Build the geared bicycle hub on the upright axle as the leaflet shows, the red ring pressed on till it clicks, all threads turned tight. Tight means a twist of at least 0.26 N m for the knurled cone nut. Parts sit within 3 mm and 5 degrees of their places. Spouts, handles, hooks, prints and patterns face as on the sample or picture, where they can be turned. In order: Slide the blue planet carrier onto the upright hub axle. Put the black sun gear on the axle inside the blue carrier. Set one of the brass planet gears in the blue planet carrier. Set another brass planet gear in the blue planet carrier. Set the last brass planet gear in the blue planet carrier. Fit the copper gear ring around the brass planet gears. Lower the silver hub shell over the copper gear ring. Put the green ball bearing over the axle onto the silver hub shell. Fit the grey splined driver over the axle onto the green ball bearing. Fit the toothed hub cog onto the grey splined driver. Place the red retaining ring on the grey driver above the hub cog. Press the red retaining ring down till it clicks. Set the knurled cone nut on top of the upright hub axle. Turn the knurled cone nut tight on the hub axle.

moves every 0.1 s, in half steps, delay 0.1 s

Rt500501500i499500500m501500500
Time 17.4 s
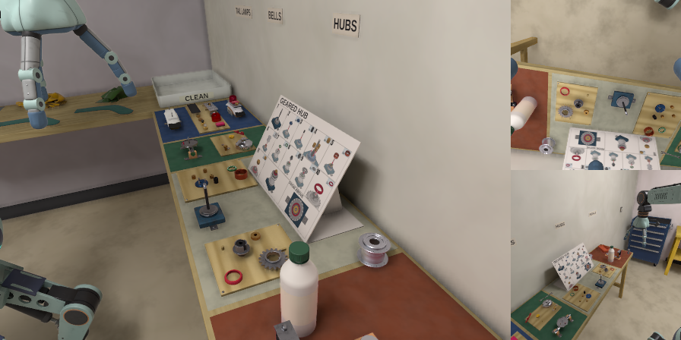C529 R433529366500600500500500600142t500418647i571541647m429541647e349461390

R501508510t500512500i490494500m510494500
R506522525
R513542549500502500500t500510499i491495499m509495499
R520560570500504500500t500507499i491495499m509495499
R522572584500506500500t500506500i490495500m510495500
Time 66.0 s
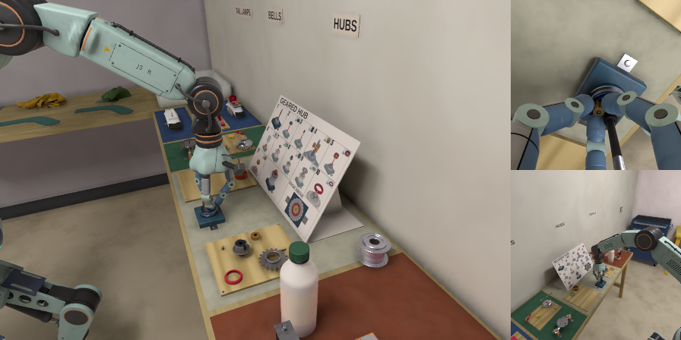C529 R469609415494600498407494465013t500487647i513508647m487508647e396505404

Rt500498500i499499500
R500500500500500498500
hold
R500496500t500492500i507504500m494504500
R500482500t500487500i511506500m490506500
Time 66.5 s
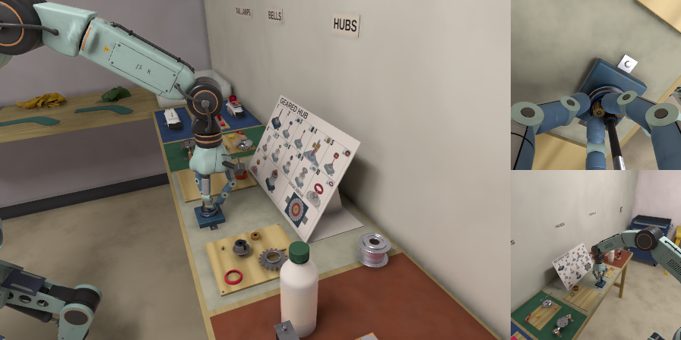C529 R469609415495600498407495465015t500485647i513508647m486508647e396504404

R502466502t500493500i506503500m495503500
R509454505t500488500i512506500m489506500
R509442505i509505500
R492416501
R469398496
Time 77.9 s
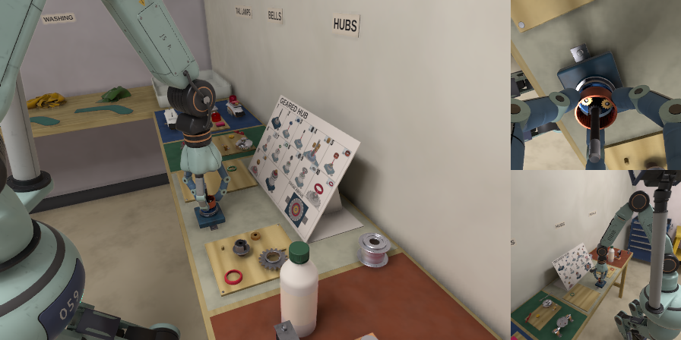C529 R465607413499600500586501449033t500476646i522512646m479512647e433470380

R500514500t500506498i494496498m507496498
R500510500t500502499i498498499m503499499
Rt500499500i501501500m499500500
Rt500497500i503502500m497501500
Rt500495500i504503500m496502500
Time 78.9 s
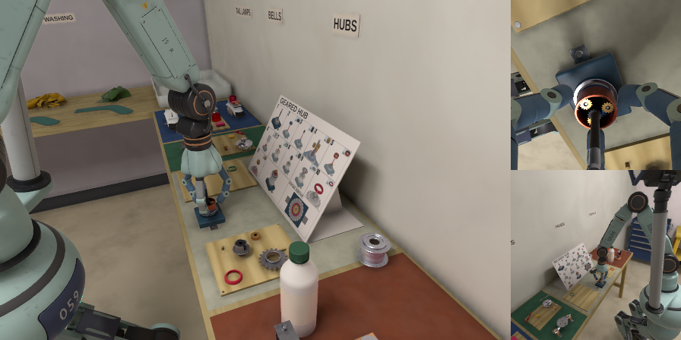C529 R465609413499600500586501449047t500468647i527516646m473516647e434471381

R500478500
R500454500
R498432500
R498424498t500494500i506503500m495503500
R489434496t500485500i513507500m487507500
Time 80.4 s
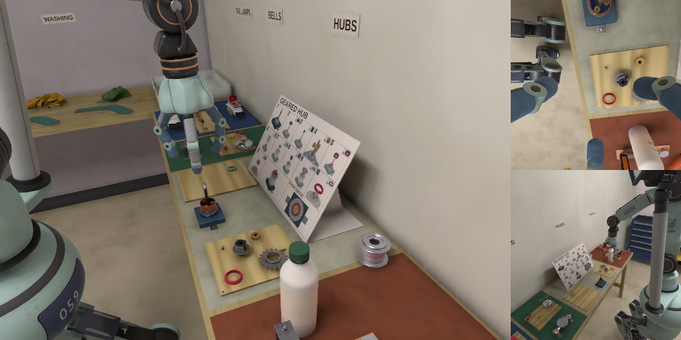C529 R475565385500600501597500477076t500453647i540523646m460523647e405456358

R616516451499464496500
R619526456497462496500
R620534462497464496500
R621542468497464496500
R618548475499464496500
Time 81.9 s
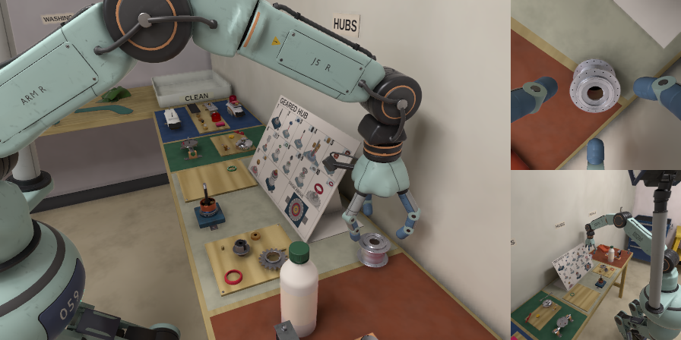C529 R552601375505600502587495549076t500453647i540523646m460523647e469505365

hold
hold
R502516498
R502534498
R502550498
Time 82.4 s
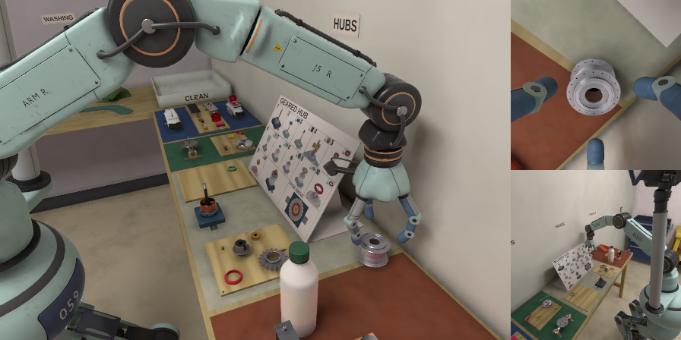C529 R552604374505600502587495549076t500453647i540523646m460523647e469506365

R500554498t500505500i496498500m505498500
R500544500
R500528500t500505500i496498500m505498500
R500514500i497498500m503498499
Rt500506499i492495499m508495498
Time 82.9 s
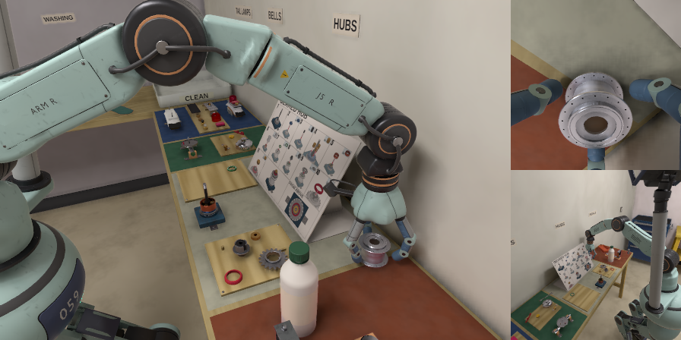C529 R552614374505600502587495549066t500459647i536521646m465521647e472511365

Rt500502500i498499500m503498500
Rt500506499i493496499m507496499
Rt500504501i497498501m503498501
Ri497498501m503498501
Rt500504501i497498501m503498501
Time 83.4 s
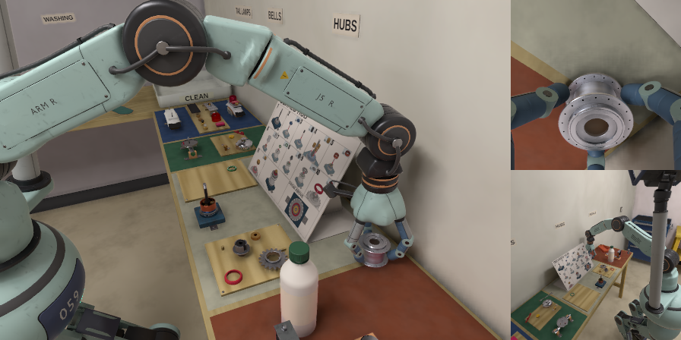C529 R552614374505600502587495549050t500466647i529516647m472516647e472511365

Rt500505500i496498500m504497500
Rt500506500i495497500m505497500
Rt500506500i495497500m505497500
Rt500503500i495497500m502499500
Rt500504498i496498498m505497498
Rt500508497i491495496m510494496
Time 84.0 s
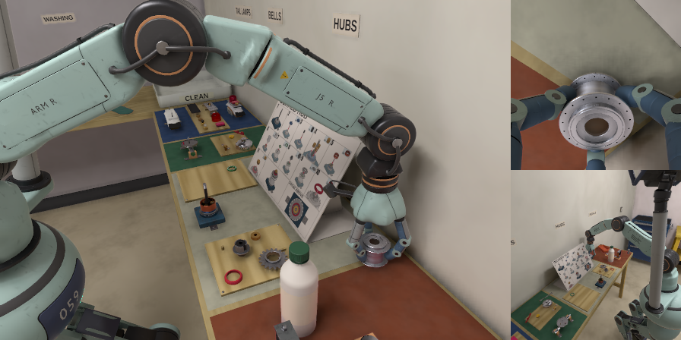C529 R552614374505600502587495549040t500472647i524514647m476514647e472511365

Rt500512495i486492493m515491493
hold
hold
hold
R500488500
R500476500
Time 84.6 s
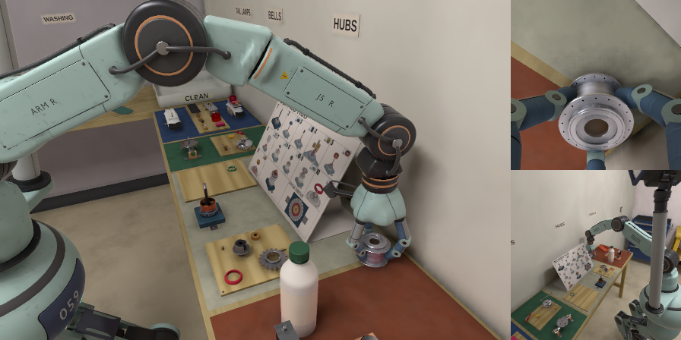C529 R552613374505600502587495549038t500473646i523514646m477513647e471511365

R494468499
R485462496
R469444494
R449428493
R431416498
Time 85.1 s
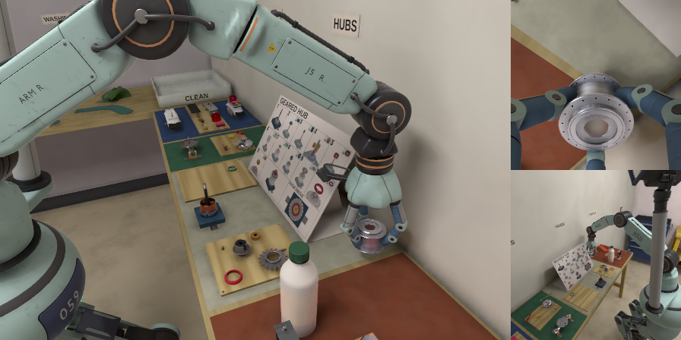C529 R545600373506600502587494549038t500473646i523514646m477513647e464497364

R420416506
R412422517
R406432524
R403440530
R400446537
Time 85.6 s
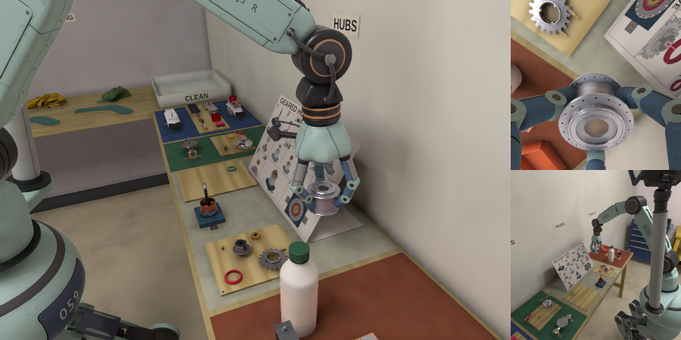C529 R521580377506600502587494549038t500473646i523514646m477513647e443474364

R397456543
R396466549
R399476553
R396484560
R396496564498500502500i487491494
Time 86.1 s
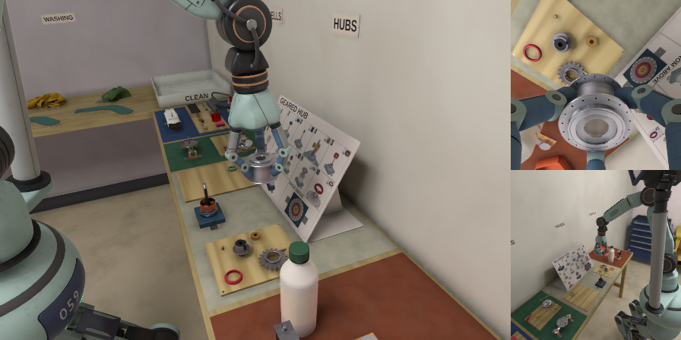C529 R493571391506600501587494549038t500473646i523514646m477513647e421461364

R402510565
R407526568
R415540567
R430556563
R449566554
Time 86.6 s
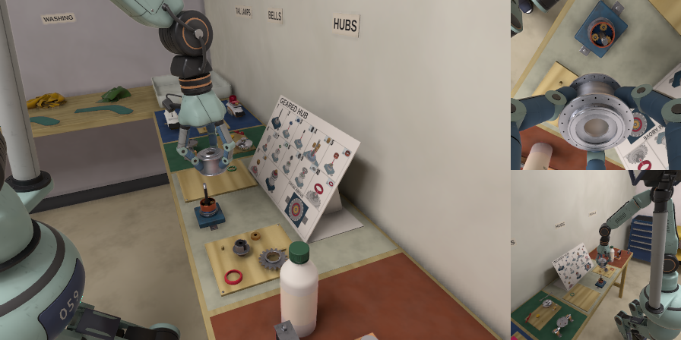C529 R468582409506600500587495549038t500472646i523513646m477513646e415459366

R471562537
R487550520
R495542509
R498536502
R500522500
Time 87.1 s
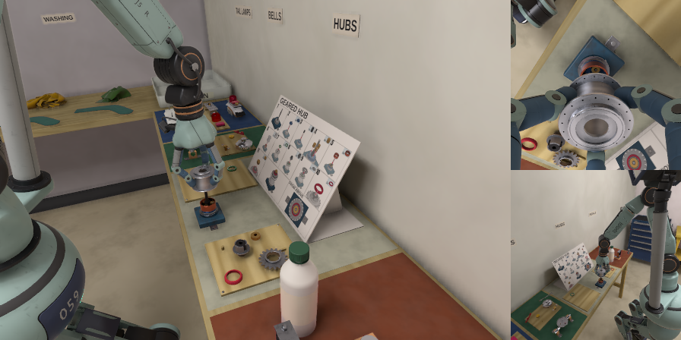C529 R465593413505600500587495549038t500472646i523513646m477513646e423463373

hold
hold
hold
R500520500
R500540500
R500538502
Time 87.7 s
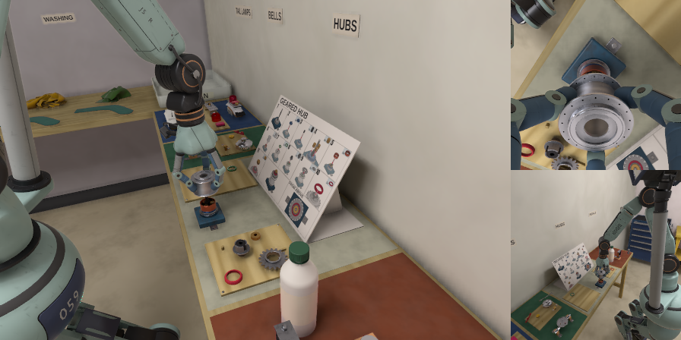C529 R465597413505600501587495549038t500472646i523513646m477513646e426465376

R500528500
R500522498
R500518500
R498510500
hold
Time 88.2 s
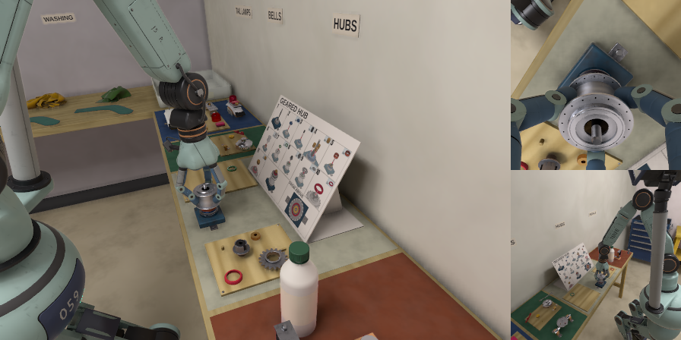C529 R465605413505600501587495549038t500472646i523513646m477513646e430468379

R500500500
hold
hold
R500508500
R500518500
R500518500
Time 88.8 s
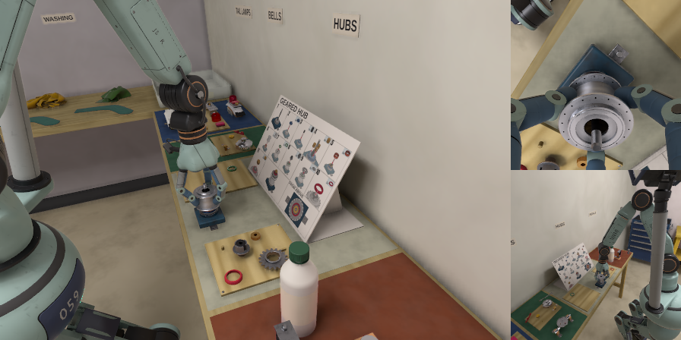C529 R465606413505600501587495549038t500472646i523513646m477513646e431469380

R500514500
Rm513490493
hold
R500500500
hold
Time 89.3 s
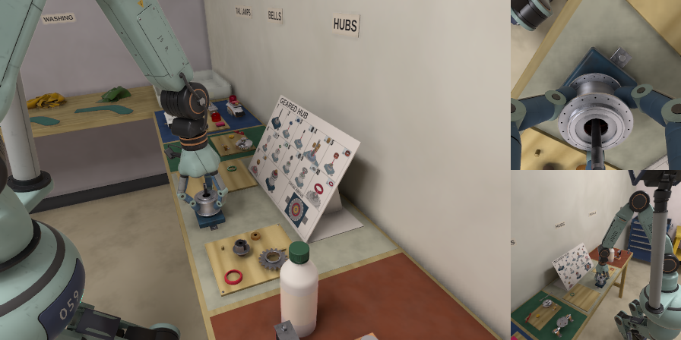C529 R465608413505600501587495549038t500472646i523513646m477513646e433470381

Rt500511496i488492495m513492494
Rt500502500i496497499m505496499
Rt500483505i511506504m489506504
Rt500464505i531518505m467519505
Rt500454500i543525501m458525501
Rt500466496i536521496m465521496
Rt500482495m480512494
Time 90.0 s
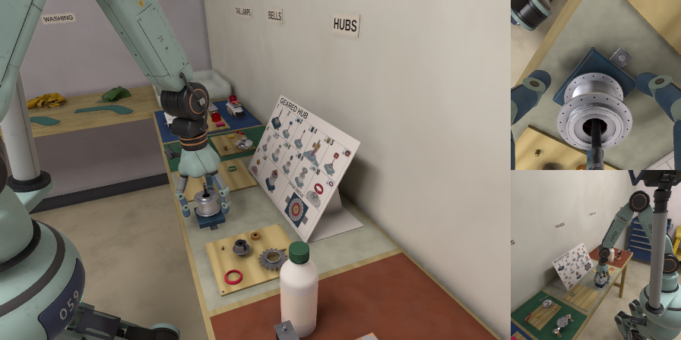C529 R465608413505600501587495549119t500431651i558533651m442532651e433470381

Rt500492497
Rt500495499
Rt500497499
Rt500503500i497499500m504498500
R500482500t500513500i490495500m511494501
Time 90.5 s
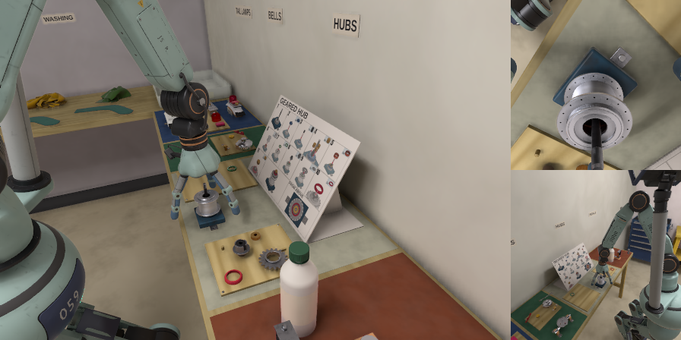C529 R465608413505600501587495549142t500417647i571540647m429540646e433470381

R500460500t500513500i490495500m511494500
R500438500t500510499i491495499m510495499
R500422502t500506499i491495499m509495499
R502432514500500502500t500505500i491494500m510494500
R504460530t500506500i490494500m511493500
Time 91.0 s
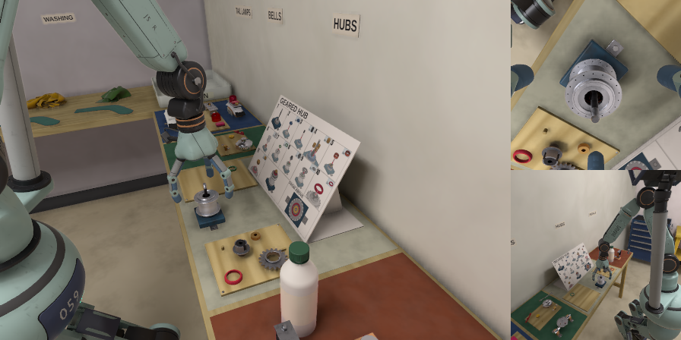C529 R465594414505600501587495549112t500434646i555532647m446531646e423463373

R511490561t500507500i489494500m511494500
R517510592498500502500t500508500i490494500m511494500
R520526612499500504500t500508500i490494499m511494496
R521536618t500509500i490494494m511494492
R521542618502500502500t500509500i490494491m512493487
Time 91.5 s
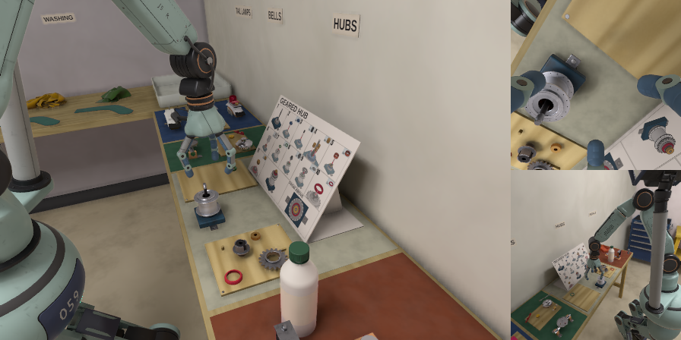C529 R468594436502600499587498549080t500445646i540523646m463521644e431471389

R521546618503500504500t500509500i489494488m510494490
R520550612t500512494i490494491m503498494
R519552604t500512490i497498495m503498498
R515544577502500500500t500512488i497499499
R509536549t500510493i498499499m501500500
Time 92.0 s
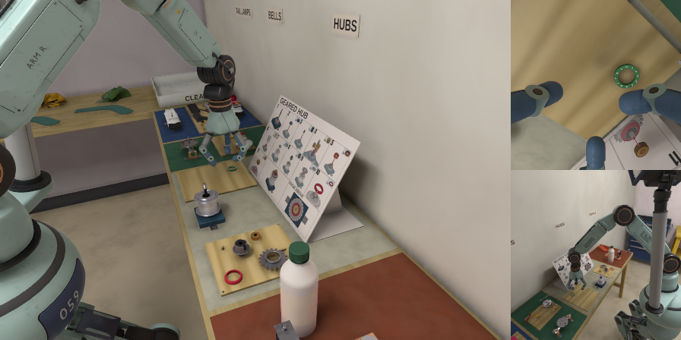C529 R473607466500600499587500549048t500463639i526515633m474515632e439490409

R505520523502500500500t500503501i494497498m504498498
R503508508t500497503i499499500m501499500
Rt500500498
Rt500503496
Rt500505496
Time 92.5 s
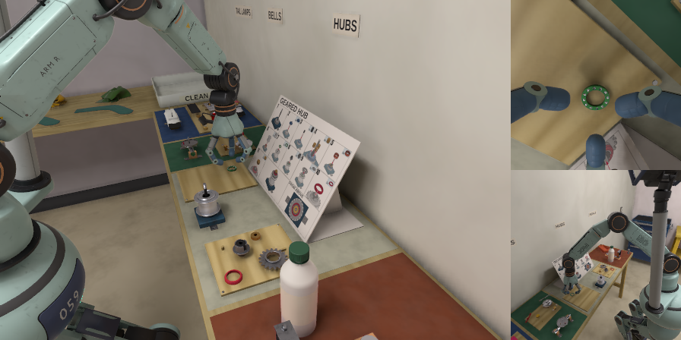C529 R474611470500600500587500549042t500468635i523514632m476514632e440493412

R500510500t500500499i498499499m502499500
R500524500t500502499i501500500m500500501
R500530500t500501500i501500500
R502532500m499501500
R502526498
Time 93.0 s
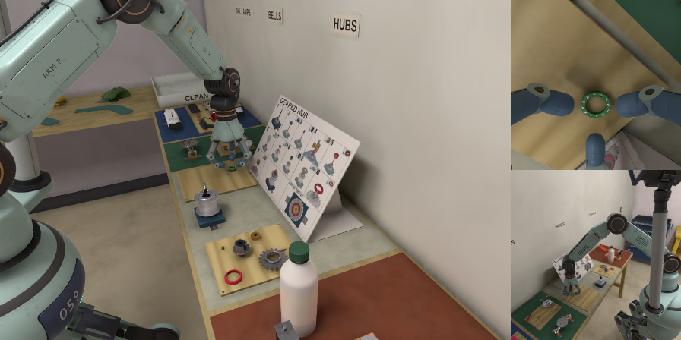C529 R474616470500600500587500549039t500472633i524513632m476513633e441496414

R500518500
R500510500
hold
Rt500505500i496498500m504498500
hold
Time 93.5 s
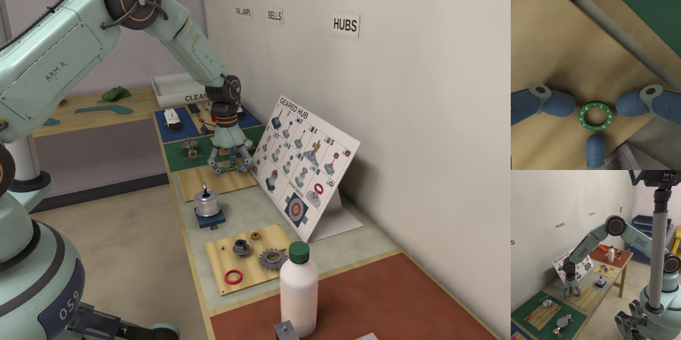C529 R474619470500600500587500549038t500473632i524513632m476513632e442497414

hold
Rt500503501i496498501m504498501
Ri496498501
Rt500503501m504498501
Rt500499500i500501500m502499500
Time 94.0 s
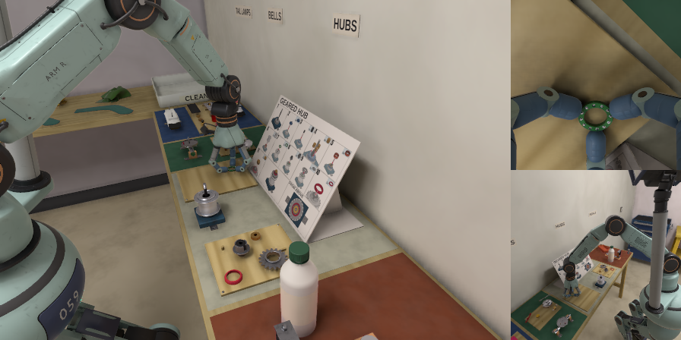C529 R474619470500600500587500549027t500478633i518510633m482511633e442497414

Rt500500498i497499498m502498498
Rt500502498i494497497m505497497
Rt500503498
Rt500504499
hold
Rt500503499
Ri496497498
hold
R500498500
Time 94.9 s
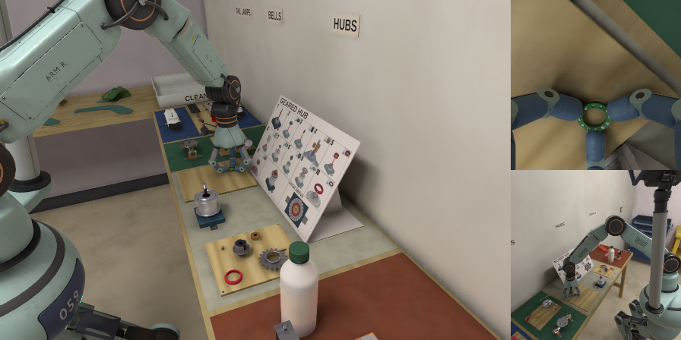C529 R474619470500600500587500549025t500479632i517509632m482510632e442497414

R500488498
R497472490500498500500
R493454469500496500500
R490444445500492500500t500504499m505497498
R487440423500486500500
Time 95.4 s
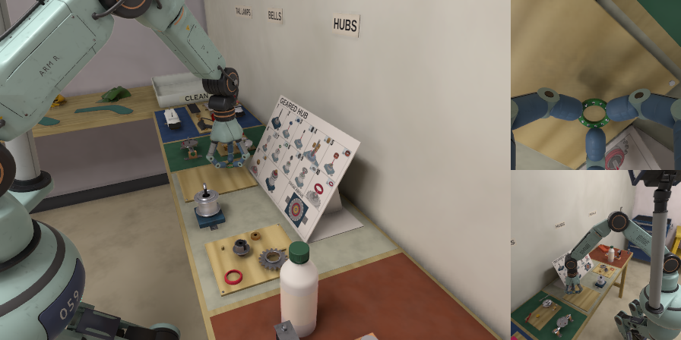C529 R473610464500600501586499552024t500479632i517509632m483510632e439489408

R483442410498482502500
R482446402498482502500
R481450400498480500500
R483454395498478500500
R480460394498480502500
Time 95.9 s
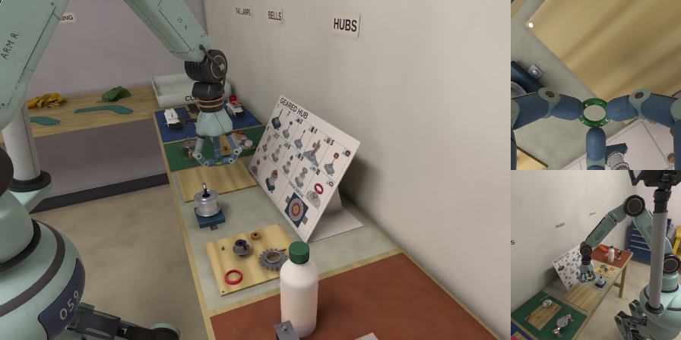C529 R469596437500600501575499567024t500479633i517509632m483510633e431471387

R481470396498482502500
R482484404498484500500
R487504423498488500500
R493520449498492500500
R496530474
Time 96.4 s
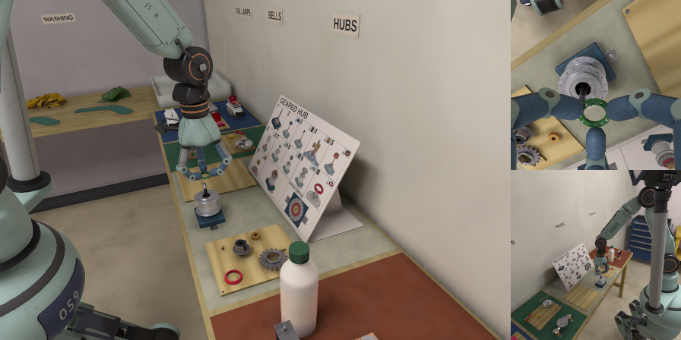C529 R465594414500600501565499576024t500479633i517509632m483510633e425464374

R499528492m505496496
R500516500
hold
hold
R500512502497500505500t500503498i498499499m503497498
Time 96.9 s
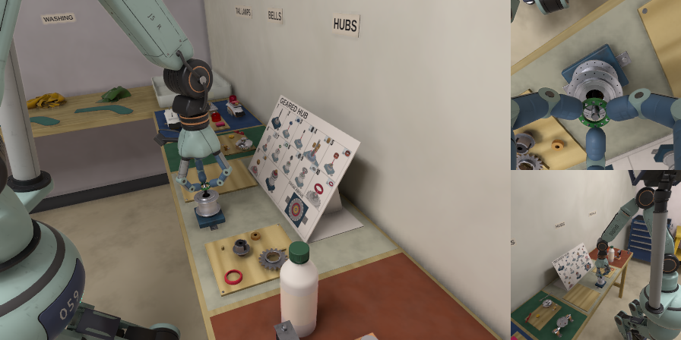C529 R465597413500600500565500576024t500479633i517509632m483510632e427465376

R500524502495500507500
R500526500
R500518500
hold
R500502500
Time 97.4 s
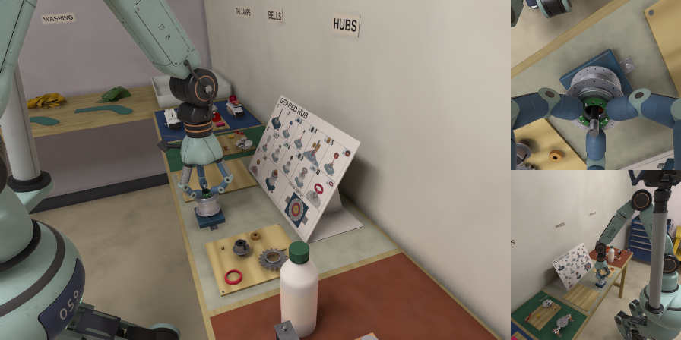C529 R465602414497600498565504576024t500479633i517509632m483510632e431468379

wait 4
R500502500
R500504500t500502499i499499500m502497499
Rt500501500m501499500
Rt500499500i501501500m499501500
Rt500496500i503502500m497502500
